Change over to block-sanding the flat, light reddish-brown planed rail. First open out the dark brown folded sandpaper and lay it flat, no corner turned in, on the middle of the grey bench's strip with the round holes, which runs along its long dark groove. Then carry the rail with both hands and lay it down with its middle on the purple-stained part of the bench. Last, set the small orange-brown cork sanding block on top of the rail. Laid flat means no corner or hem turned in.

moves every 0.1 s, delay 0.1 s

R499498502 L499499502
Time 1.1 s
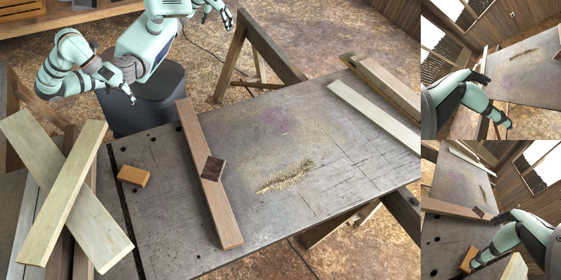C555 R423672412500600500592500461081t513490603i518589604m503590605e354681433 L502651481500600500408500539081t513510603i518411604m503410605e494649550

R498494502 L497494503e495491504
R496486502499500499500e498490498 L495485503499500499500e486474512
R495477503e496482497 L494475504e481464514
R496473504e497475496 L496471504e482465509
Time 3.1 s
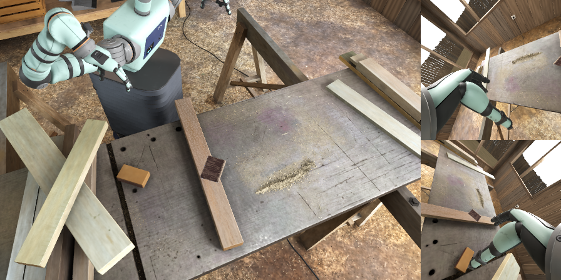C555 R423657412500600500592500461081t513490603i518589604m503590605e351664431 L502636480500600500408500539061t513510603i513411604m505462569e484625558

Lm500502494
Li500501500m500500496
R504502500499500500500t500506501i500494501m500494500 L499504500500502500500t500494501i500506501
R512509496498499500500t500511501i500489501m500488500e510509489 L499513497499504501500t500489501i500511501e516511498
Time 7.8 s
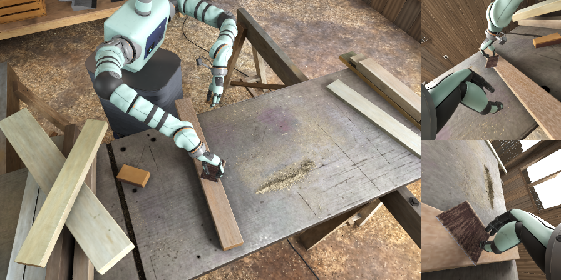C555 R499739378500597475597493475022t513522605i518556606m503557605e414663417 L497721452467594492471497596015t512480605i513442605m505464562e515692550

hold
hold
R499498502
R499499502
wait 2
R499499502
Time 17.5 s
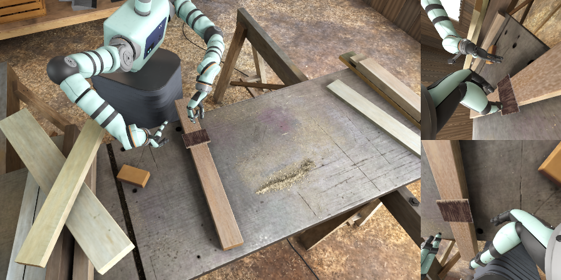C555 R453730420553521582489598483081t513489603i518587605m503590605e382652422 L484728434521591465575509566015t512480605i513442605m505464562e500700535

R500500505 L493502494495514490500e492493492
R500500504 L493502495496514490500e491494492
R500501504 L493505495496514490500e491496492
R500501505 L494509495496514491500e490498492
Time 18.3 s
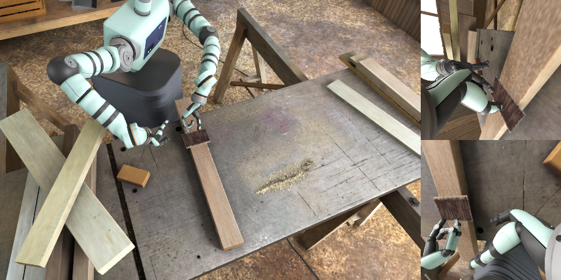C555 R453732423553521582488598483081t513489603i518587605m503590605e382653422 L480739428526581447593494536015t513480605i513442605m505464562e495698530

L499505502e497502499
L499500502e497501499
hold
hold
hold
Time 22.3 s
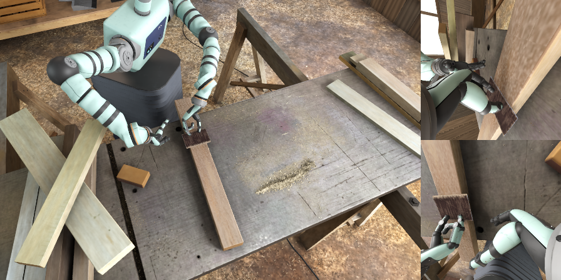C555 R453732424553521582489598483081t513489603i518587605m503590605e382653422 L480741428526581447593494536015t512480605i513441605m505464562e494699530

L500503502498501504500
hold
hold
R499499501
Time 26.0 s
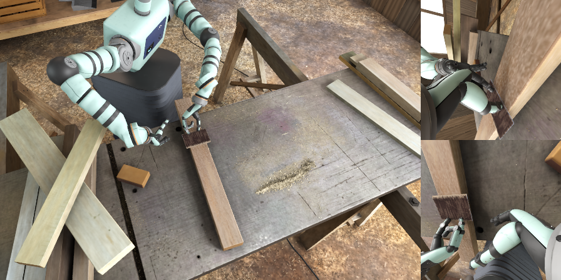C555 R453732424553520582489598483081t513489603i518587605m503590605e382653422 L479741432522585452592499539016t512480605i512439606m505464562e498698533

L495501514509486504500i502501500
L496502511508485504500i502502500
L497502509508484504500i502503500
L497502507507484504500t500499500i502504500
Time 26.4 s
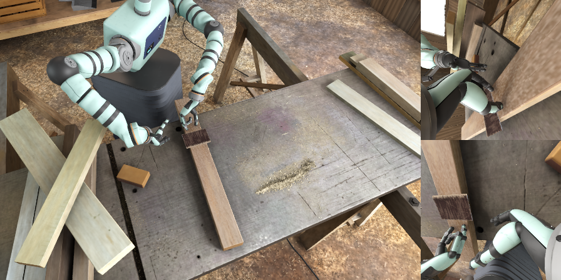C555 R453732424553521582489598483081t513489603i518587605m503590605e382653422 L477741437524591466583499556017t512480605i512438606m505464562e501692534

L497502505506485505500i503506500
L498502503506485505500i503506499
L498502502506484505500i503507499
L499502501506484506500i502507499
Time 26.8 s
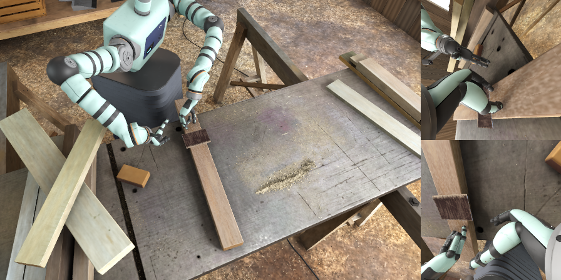C555 R453732424553521582489598483081t513489603i518587605m503590605e382653422 L476741439523595480567500574016t512480605i512438606m505464562e500687534

L499502501506485506500i502507499
L499502501505485506500i501507499e494502495
L499502501504484506500e496507497
L500502501504484506500i501506499e496509497
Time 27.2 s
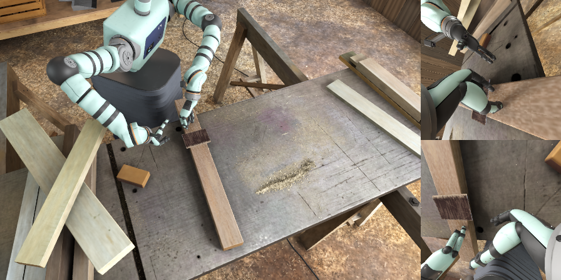C555 R453732424553521582489598483081t513489603i518587605m503590605e382653422 L475741439517598491548500588015t512480605i514441605m505464562e498684532

L499502501504484507500t501500500e496509497
L498502501503484507500i500504500
L498502501502484507500i500502500e498506498
L498502501501484507500t502501500i499501500e499509499
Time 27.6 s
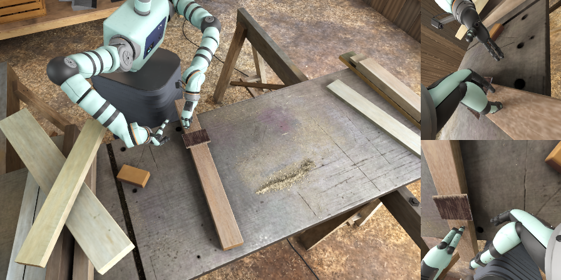C555 R453732424553521582489598483081t513489603i518587605m503590605e382653422 L474741439506600500522499597013t512480604i514445605m505464562e497686531

L498502501501484507500i499499500
L497502500501484508500i499498501
L497501500500484508500t503500500i499497501
L496501500499483507500i499496501
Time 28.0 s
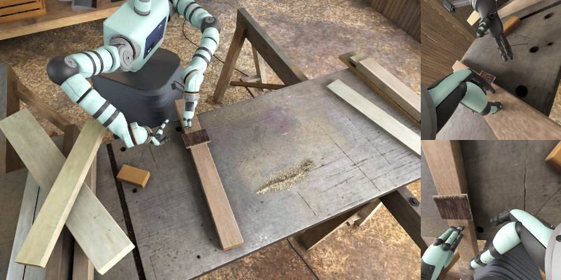C555 R453732424553521582489598483081t513489603i518587605m503590605e382653422 L473741438496600501502499600013t511480604i513446604m505464562e497687531

L496501501499484507500t502500500i499495501
L496501501499485508500i499494501e501505500
L497502501498486507500i499494501e501507500
L498500501499489505500i500494501
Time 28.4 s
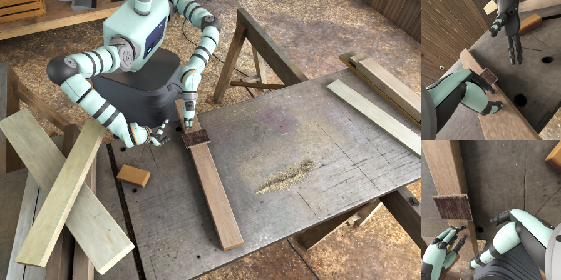C555 R453732424553521582489598483081t513489603i518587605m503590605e382653422 L472741438484599498478499597013t514480604i513445605m505464562e498686531

L499493501500494503500i500493501
L502486503499498502500t499500501
L514486509498501505500t499500500i500499500
L526491514498502509500i500502499
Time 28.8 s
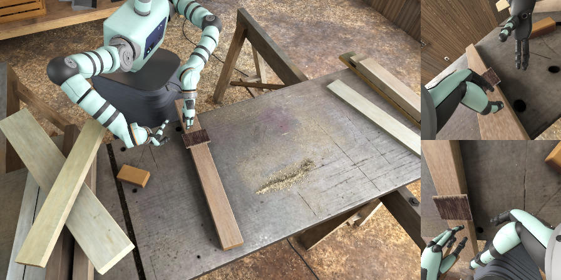C555 R453732423553520582489598483081t513489603i518587605m503590605e382653422 L472739438479598494468499595017t514480604i513439606m505464562e499685532

L526495514498502509500i500503500
L520498512499502507500t499500500i500502500
L510498507
hold
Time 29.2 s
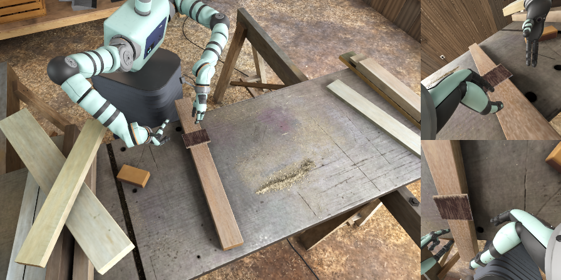C555 R454732424553521582488598483081t513489603i518587605m503590605e382653422 L482736443468594493471498596015t513480604i513440606m505464562e507688541

hold
hold
hold
hold
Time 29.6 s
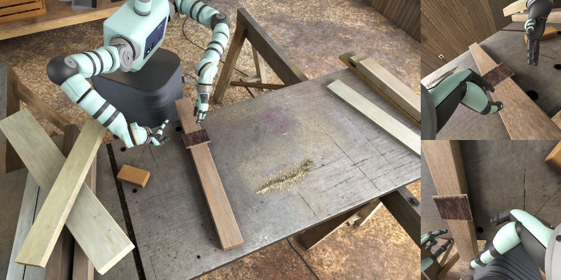C555 R453732424553521582489598483081t513489603i518587605m503590605e382653422 L483736443467594493471497596015t513480604i513441606m505464562e508688541

hold
hold
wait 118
R500499501499503500500t500508502i500498501m500497500
R501501501499507500500t500513502i500492501m500492500
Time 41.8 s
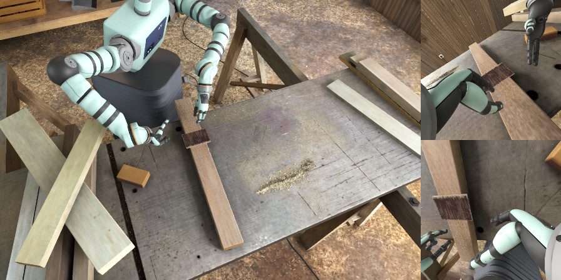C555 R453732423554521582488598483081t513489603i518587605m503590605e382653422 L483736443467594493471497596015t513480604i513441606m505464562e508688541

R502502501499510500500t500516501i500489500m500489500
R503503501499512500500i500490500m500489500
R503503501499514500500t500509499i500492499m500488500
R503503501499515500500t500511500i500490500m500488500
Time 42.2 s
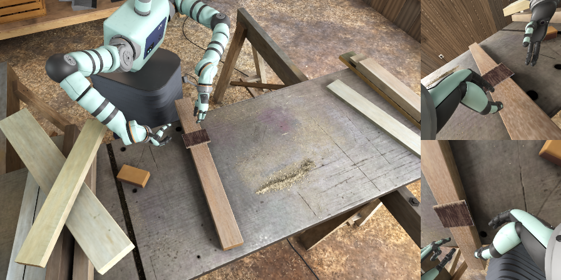C555 R455734423566522572486598484058t513506605i517575606m503578605e381651423 L483736443467594493471497596015t513480604i513441606m505464562e508688541

R503504501499515501500t500514500i500489500m500488500
R503504502499515501500t500513500i500488500m500488500
R503504502498515500500t500510500i500488500m500488500
R504504501498514500500t500502499i500497499m500498499
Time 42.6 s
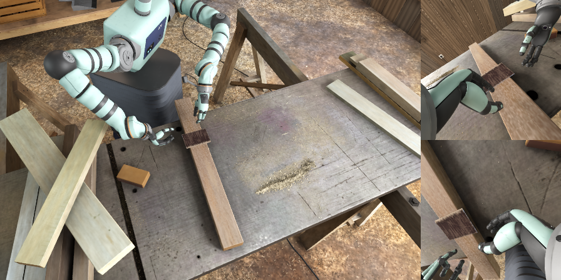C555 R458737422582523552481597486027t513521605i517560606m503561606e380649425 L483736443467594493471497596015t513480604i513441606m505464562e508689541

R504504501499514500500t501511497i500491498m500496498
R504504502499515500500t500502500i500497500m500496500
R504504502499515501500t500508499i500493499m500495500
R504504502499514501500t499496501i500501501m500500501
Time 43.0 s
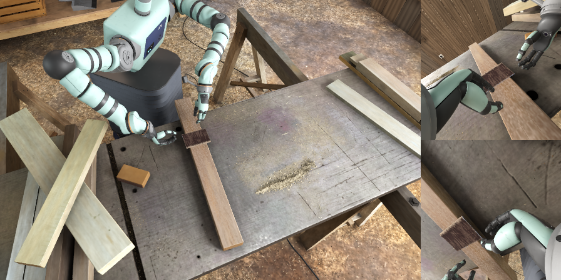C555 R460740422591524534478597489017t513526604i517554605m503557605e379649425 L482736443467594493471497596015t513480604i513441606m505464562e508689541

R503503502498513500500t500499500i500499500m500499500
R503503501498512500500t500496501i500502501
R502502501499510500500
R501501502500507500500m500499500
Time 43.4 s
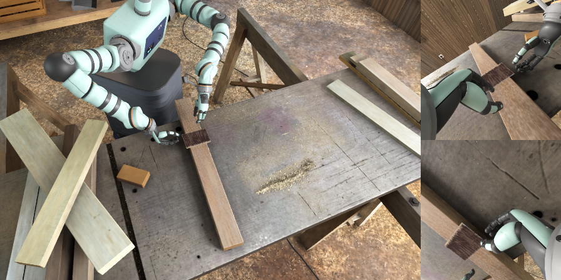C555 R462742421596525514476597492018t513524604i517554605m503555605e380651424 L483736443467594493471497596015t513480604i513441606m505464562e508688541

hold
hold
hold
R504500501
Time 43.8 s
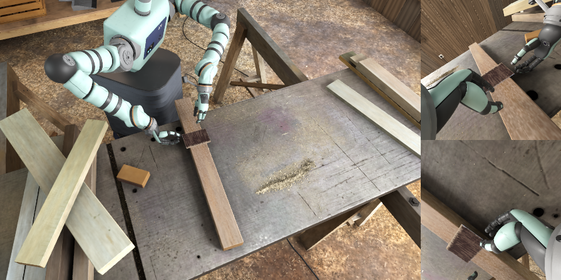C555 R463742421596525511475597493019t513523604i517555606m503555605e380651424 L482736443467594493471497596015t513480604i513441606m505464562e508688541

R510501502
R511501502
R509499502
R507499503
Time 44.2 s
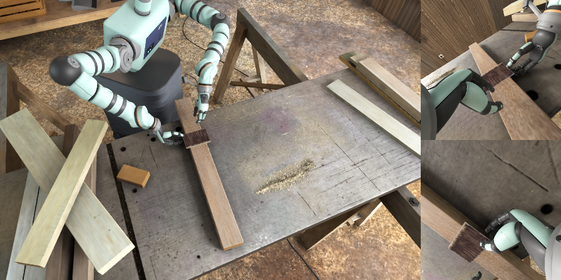C555 R467743422596526511475597493019t513523604i517555606m504554605e384652422 L483736443467594493471497596015t513480604i513441606m505464562e508689541

R505499502
R502498501
hold
hold
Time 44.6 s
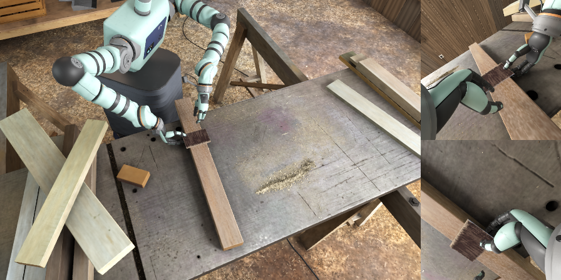C555 R469743422596526511475597493018t513523604i517555606m503554605e386652421 L483736443467594493471497596015t513480604i513441606m505464562e508688541

Rt500503500i500496500m500498501
Rt500505500i500494500m500496501
Rt500505500i500494500m500495500
Rt500505500i500494500m500494500
Rt500505500i500494500m500494500
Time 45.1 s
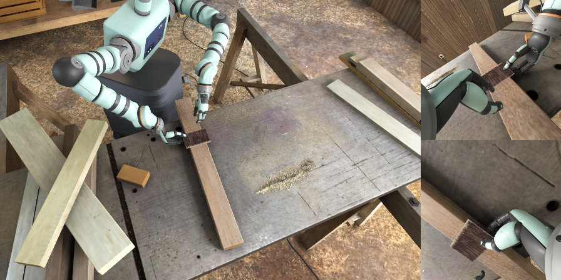C555 R469743422596525511475597493009t513528605i517549606m503550606e386653421 L483736443467594493471497596015t513480604i513441606m505464562e508688541

Rt500505500i500493500m500494500
Rt500505500i500493499m500494500
Rt500505500i500493498m500494499
Rt500506500m500493499
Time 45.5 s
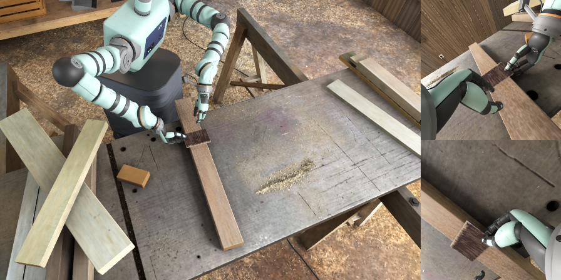C555 R469743422596525511475597493000t513532605i518543606m503544606e386653421 L482736443467594493471497596015t513480604i513441606m505464562e508688541

Rt500507499
Rt500506498m500497498
Rt501511496i499492497m501495497
Rt501515495i498489496m501494497
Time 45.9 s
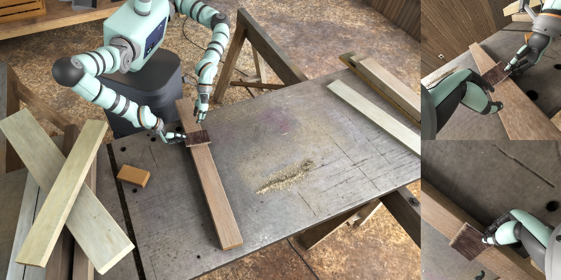C555 R469743422596525512475597493000t513533606i518542606m503541606e386653421 L483736443467594493471497596015t513480604i513441606m505464562e508688541

Rt501516494
Rt501512496i499492497m500496498
Rt501509497i501493497m500497498
hold
hold
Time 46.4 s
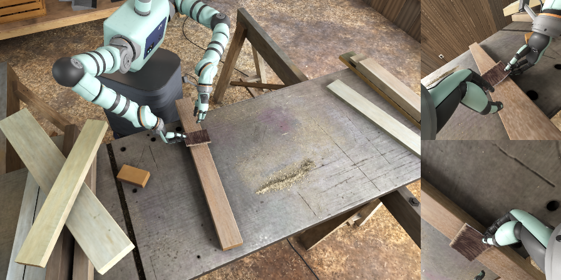C555 R469743422596525511475597493000t512532606i518541605m503540606e386653421 L483736443467594493471497596015t513480604i513441606m505464562e508688541

Ri499495498
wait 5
R498498500
hold
hold
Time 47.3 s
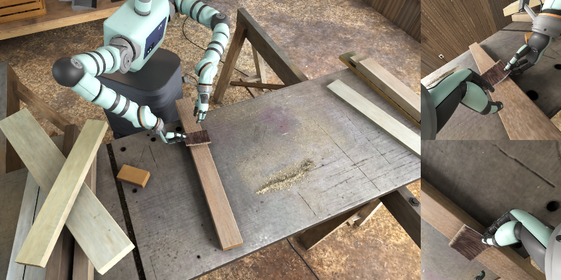C555 R469743422596525511475597493000t513532606i518540605m503540605e386653421 L483736443467594493471497596015t513480604i513441606m505464562e508688541

hold
R497496500501500496500 L498499501
R497494500502499492500 L496498500
R498495502502493493500 L495498500
R498497501502486496500 L495498500
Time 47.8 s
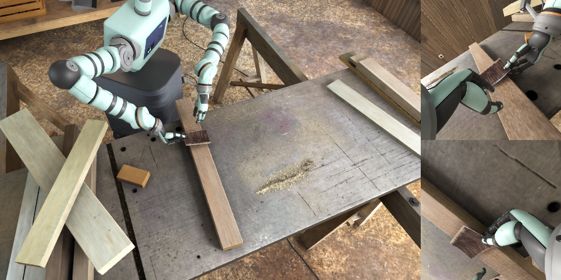C555 R469742422597518514483598494000t513532606i518540605m503540605e379657420 L482736443467594493471497596015t513480604i513441606m505464562e507688541

R497498500501483498500 L495498501
R497498499500482499500 L496498501
R498498499500482500500 L496498500
R498499499500482500500 L495498500
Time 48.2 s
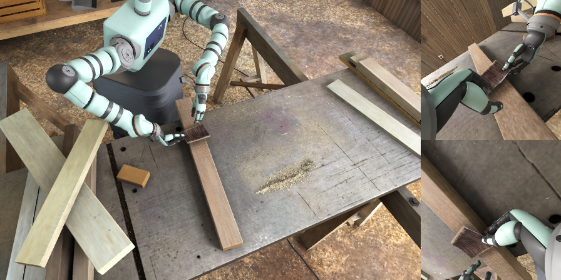C555 R468741422591515539487599492000t513532606i518540605m503540605e380659419 L480736443467594493471497596015t513480604i513441606m505464562e507688540

R498499500500482500500 L495498500
R498498500499482500500 L495498500
R499498500499482500500 L495498500
R499498500500482500500 L495498501
